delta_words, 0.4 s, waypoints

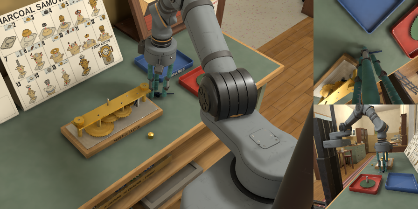R 56 990 1149, 0 100 0, 77 1 64, 34. Base. Camera 1017, 4 67 74, 100 -5 0

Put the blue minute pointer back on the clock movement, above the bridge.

R down 11 tipaway 0 close 21 B500500500
